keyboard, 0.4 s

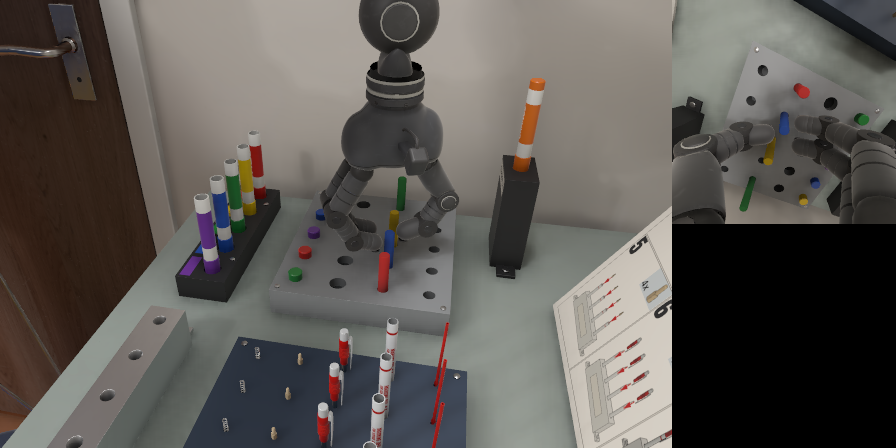R 61 384 553, 0 100 0, -99 0 -17, 21, tips 0 -23 159, 15 21 160, -15 21 160. Camera 418, 0 55 84, 100 1 0

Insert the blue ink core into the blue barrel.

> x14 thumb 0 8 0 index 0 -8 0 middle 0 -8 1
